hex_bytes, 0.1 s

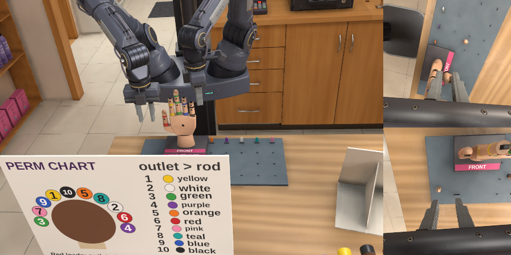R -216 725 1095, 0 100 0, 100 0 -5, 29. L -38 700 1140, 1 100 0, 9 0 -100, 16. Camera 1737, -5 58 81, 100 9 0

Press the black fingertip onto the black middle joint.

7877A192C8027FE9BDBD47B67BA7E080180187FFFF
